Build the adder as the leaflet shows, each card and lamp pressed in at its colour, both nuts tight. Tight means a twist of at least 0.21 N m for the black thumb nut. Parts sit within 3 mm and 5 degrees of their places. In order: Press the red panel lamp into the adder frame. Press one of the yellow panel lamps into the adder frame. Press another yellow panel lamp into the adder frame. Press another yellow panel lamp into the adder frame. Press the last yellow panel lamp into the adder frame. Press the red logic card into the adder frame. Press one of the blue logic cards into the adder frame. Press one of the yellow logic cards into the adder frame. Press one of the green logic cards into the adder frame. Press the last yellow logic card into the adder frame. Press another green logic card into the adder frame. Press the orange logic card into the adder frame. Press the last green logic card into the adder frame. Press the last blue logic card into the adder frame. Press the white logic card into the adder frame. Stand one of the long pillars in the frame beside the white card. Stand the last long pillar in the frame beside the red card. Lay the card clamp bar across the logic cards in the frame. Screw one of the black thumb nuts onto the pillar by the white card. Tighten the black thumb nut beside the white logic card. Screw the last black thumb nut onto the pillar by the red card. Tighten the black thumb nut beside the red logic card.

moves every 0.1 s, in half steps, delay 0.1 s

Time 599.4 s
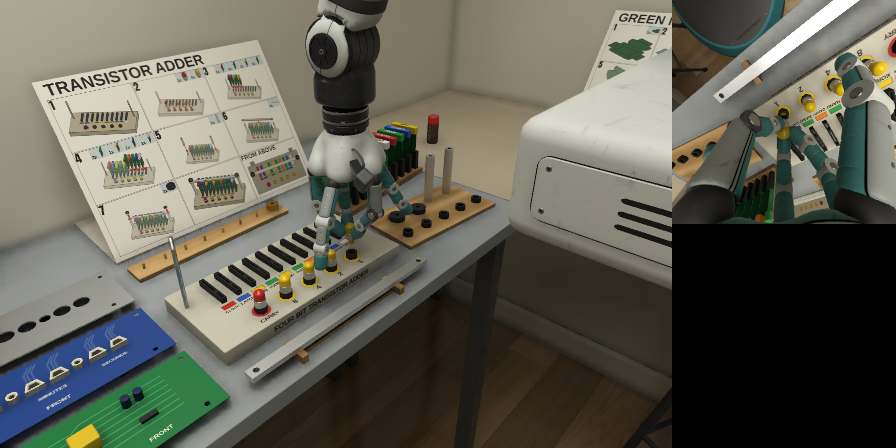C531 R499595404501600500427501568009t500487645i588471645m507510646r493510646l405469643e531438379

hold
hold
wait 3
R504498501
hold
hold
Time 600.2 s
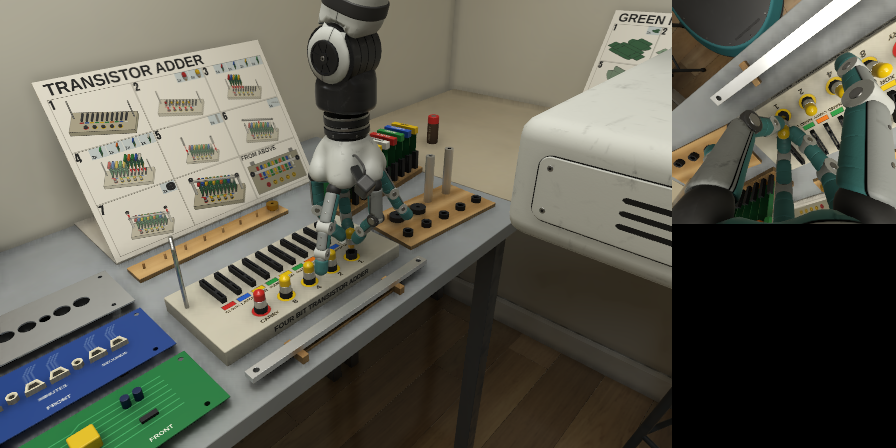C531 R500596404500600500427500568009t500487645i588471645m507510646r493510646l405469643e531439379

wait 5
R502502501
R502506501
R502510501
R502510501
R503508500
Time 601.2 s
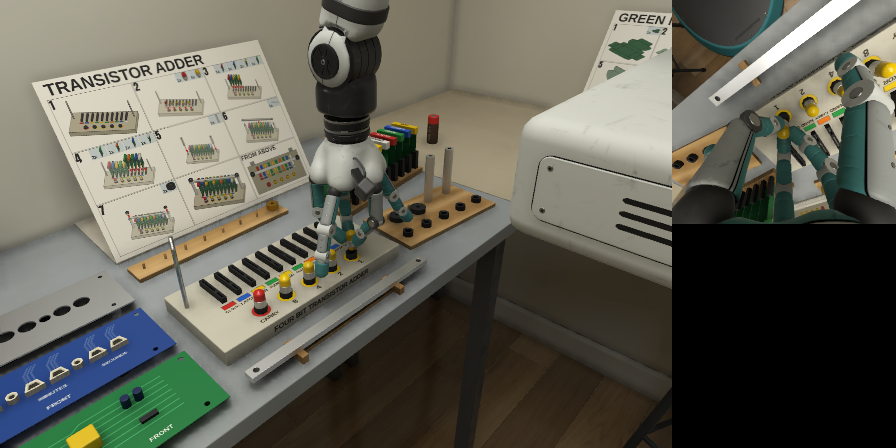C531 R499597404500600500427501568009t500487645i588471645m507510646r493510646l405469643e530441380

R503508500t500518488r512485488
R503510500
R503510500
R503510500
R503512500t500516490m490487490r510487490
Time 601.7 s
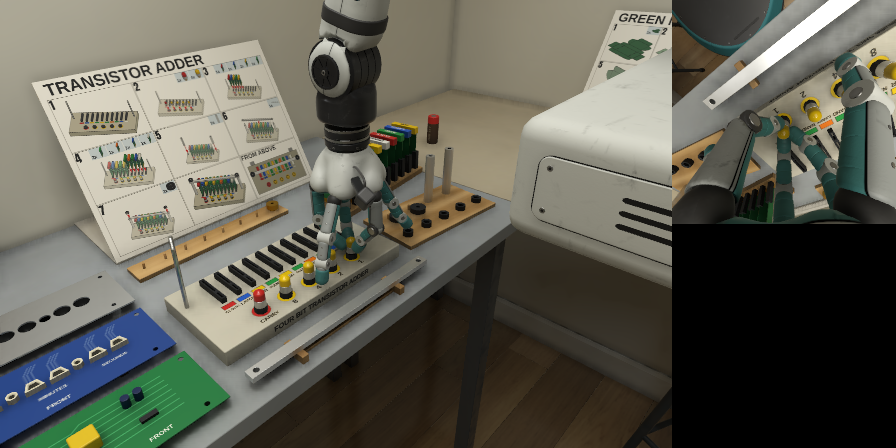C531 R499600404500600500427500568008t500487645i588471645m507509646r493510646l405469643e529442381

R503514500t500518488m489485488r511486488
R503518500t500519488r510486489
R503518500
R503518500
R503518500500500500500
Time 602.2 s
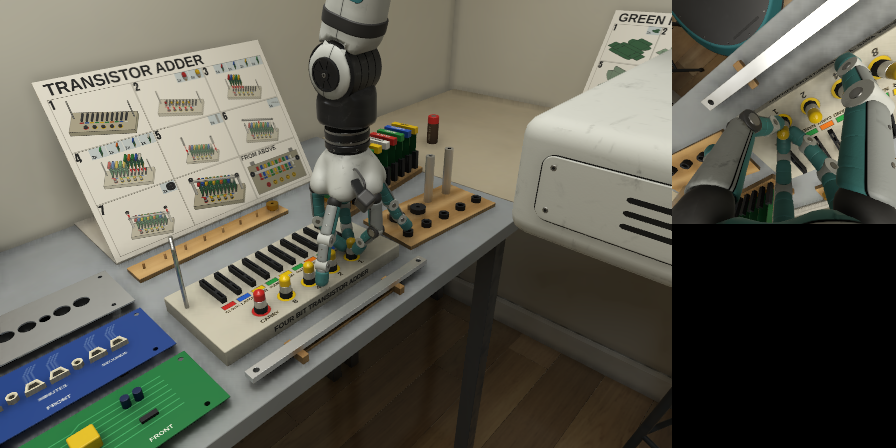C531 R499600404500600500427500568008t500487645i588471645m507509645r493509645l405469643e528443381

hold
hold
R503510500
R503502500
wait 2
R503498500
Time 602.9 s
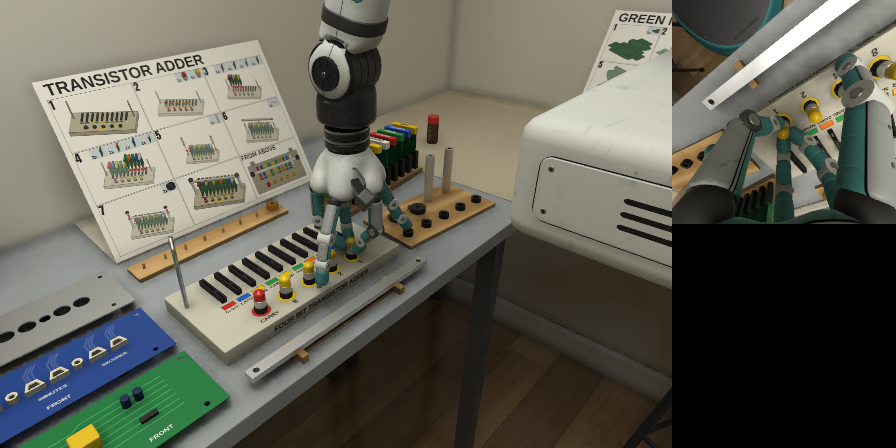C531 R499600404500600500427500568008t500487646i588471645m507509646r493509645l405469643e529443381

hold
hold
hold
R503498500
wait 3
Rt500518488m490486489l496499497
R503502500t500509495m495493495r505493495l498499499
R503504500t500499500m500499500r500499500l499500500
Rm500501500r500501500
Rt500499500m500501500r500501500
Rm500501500r499501500
R503500500t500499500i503499499m501502500r499502500l498499499
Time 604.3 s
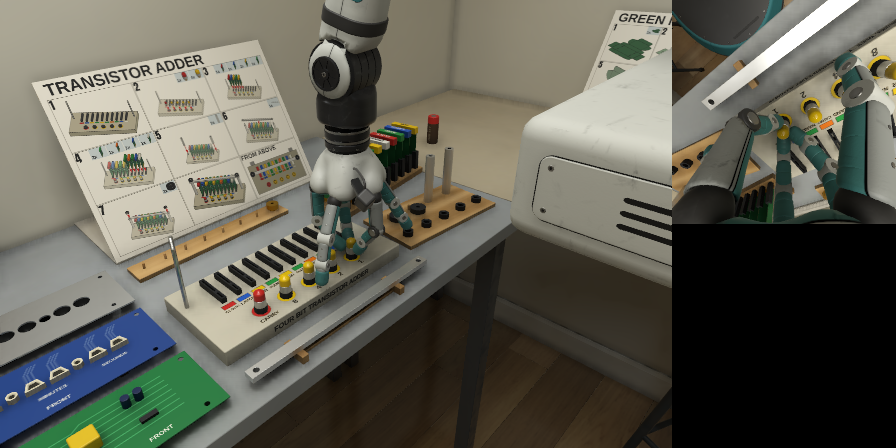C531 R499600404500600500427500568012t500485646i588471645m508511646r492511646l405469643e529443381

R503480500t500494500i507498497m505506500r496505500l495498497
R503460500t500489500i515495492m508510499r493509500l491497493
R503454500i516495490m507509500r494508500l490497493
R503460500t500495501i514496490m504505501r497505501l493498494
R503476500i510497492r499502501l491497492
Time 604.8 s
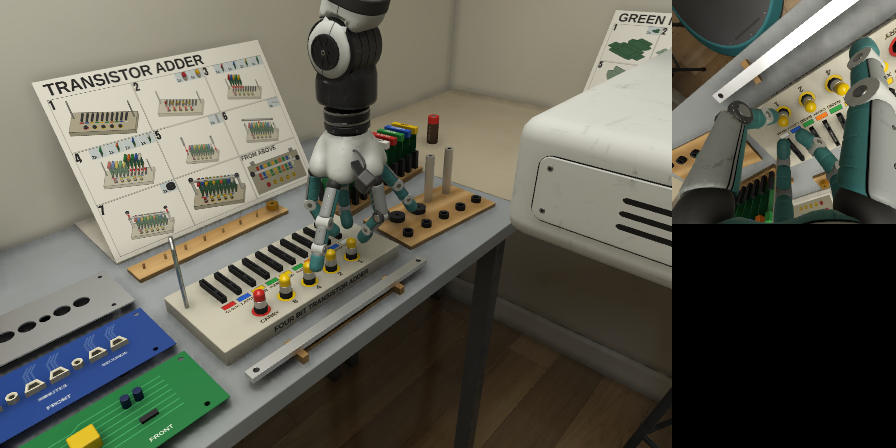C531 R499592404500600500427500568034t500475646i605466636m515520646r485519646l395466636e533437378

Ri507498494l492497493
Ri505498496
hold
Rt500488500i500500499m497496500r503496500l499500498
Rt500475501i502499498l507502506
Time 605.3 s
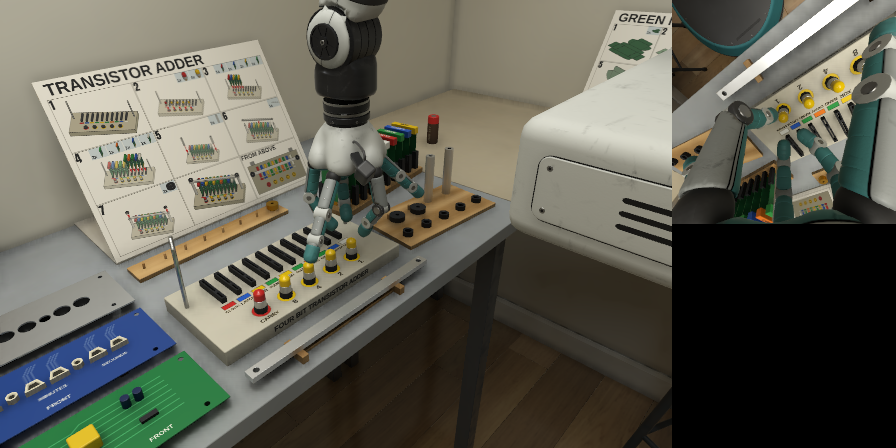C531 R499591404500600500427500568035t500473647i612464630m515520647r486520647l387463629e533436377

Rt500468503i501500498l520507515
Rt500466501i500500499l520507514
Rt500473498l521507513
Rl522507510
Rl523507509
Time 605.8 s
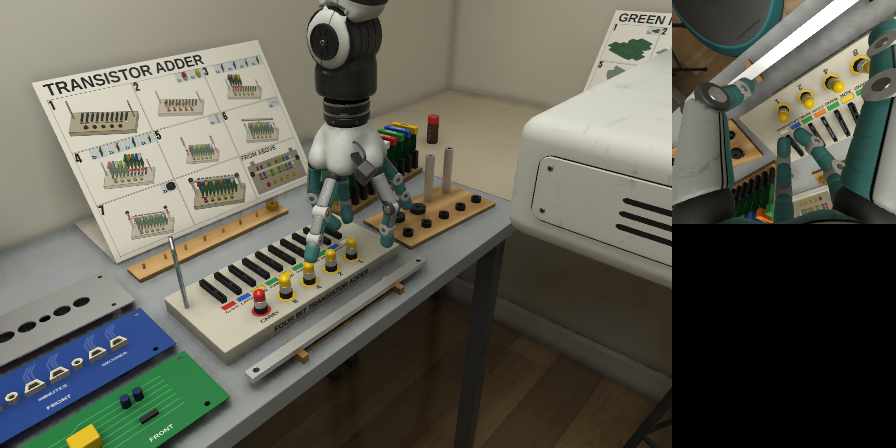C531 R499591404500600500427500568058t500429647i611464630m512516647r488516647l412472646e533436377

Rl523507507
Rl523508505
Rl524508503
Rl524508501
Rl524508499
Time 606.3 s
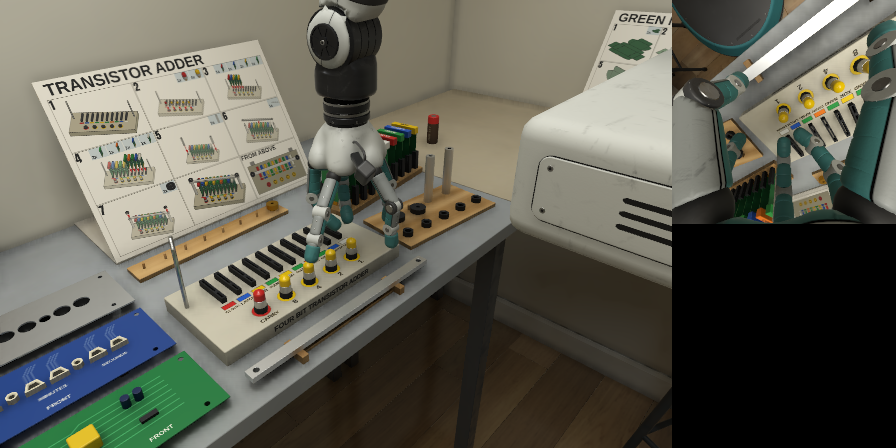C531 R499591404500600500427500568060t500427646i611464630m512516647r488516647l447483654e533436377

Rl523507497
R503494500l523507495
R503474503l522507493
R504448508l521507492
R507422523l520507490
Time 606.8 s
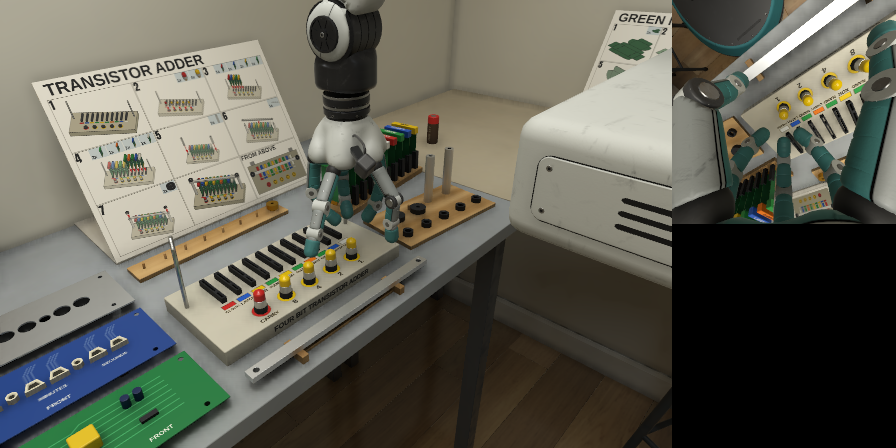C531 R499586405500600500427500568060t500427646i611464630m512516647r488516647l480493647e537433375

R510408542499498502500l519506489
R512412561l519506487
R514426578499498502500l517506486
R515450592l516505485
R518470602497498500500l513504485
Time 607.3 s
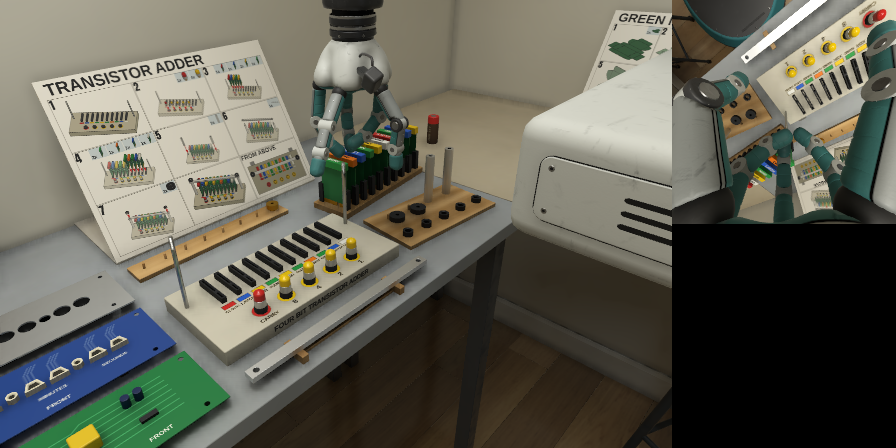C531 R502567419499600499426500567060t500427646i611464630m512516647r488516647l505502631e547426373

R520494606496498502500l509503487
R520508609497498503500
R520514609l502501496
R521514607500498503500
R520514606499498502500
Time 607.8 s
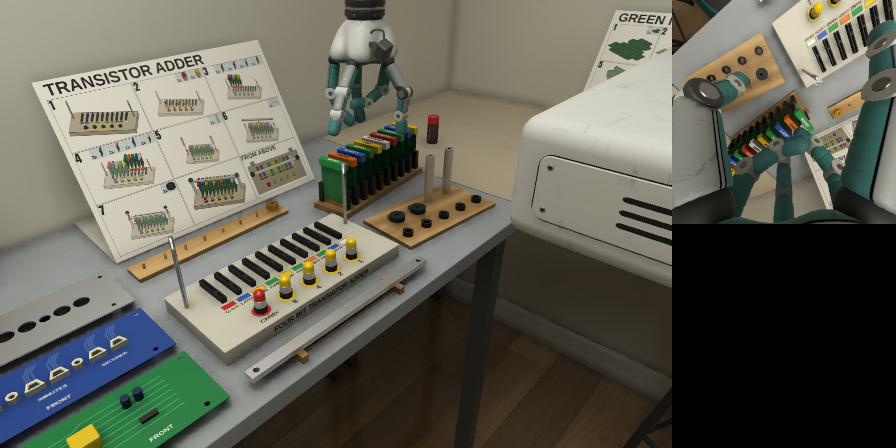C531 R507567451497600496425500566060t500427646i611464630m512516647r488516647l516505617e549435390

R518514608499498502500
R518516608499498502500
R518520605499498504500
R517536591
R515552574
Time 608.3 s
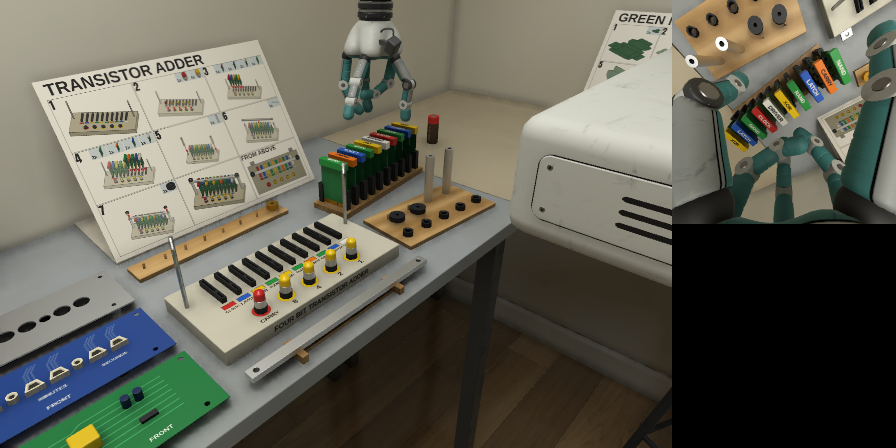C531 R512573478495600493424500565060t500427646i611464630m512516647r488516647l516505617e551452407

R509552543500500500500
R505540517
R500520500
hold
hold
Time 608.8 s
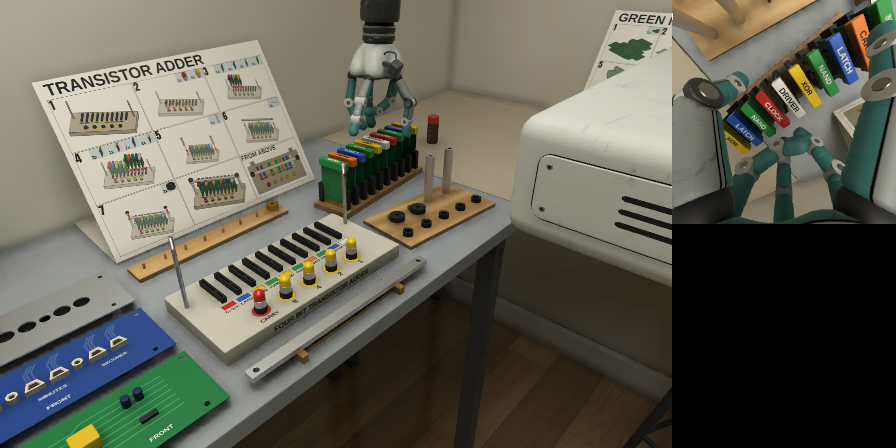C531 R513582484495600493424500565060t500427646i611464630m512516647r488516647l516505617e550461412

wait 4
R500498497
hold
hold
hold
R501510498
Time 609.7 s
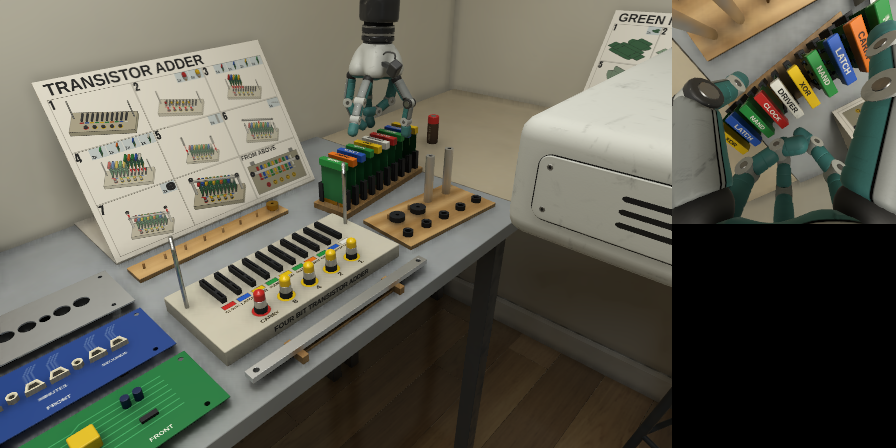C531 R513582484495600493424500565060t500427646i611464630m512516647r488516647l516505617e550460412

R501522498
R500524500
R500518500502498501500
R501510498
hold
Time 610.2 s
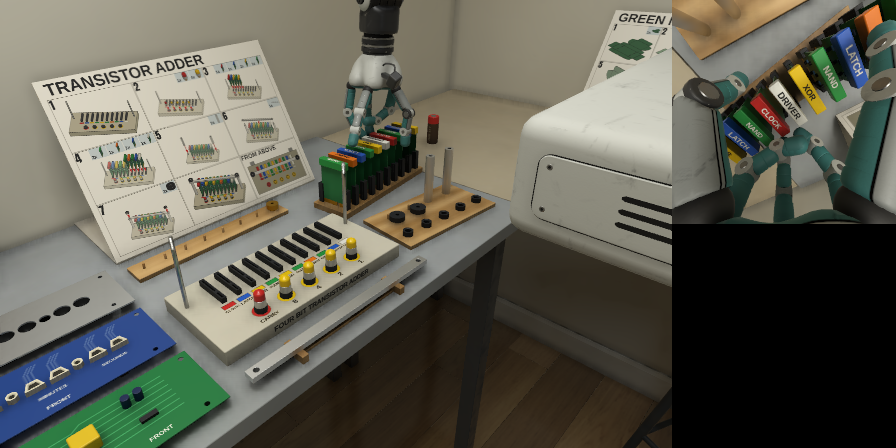C531 R513588484494600494423500564060t500427646i611464630m512516647r488516647l516505617e549464413

hold
Rt500515500m494492499r506492499
Rt500527500m488484489r512484489
Rt500524500m488484488r512484488
Rt500517500m488484487r512484487
Rt500526497m489485486r511485486
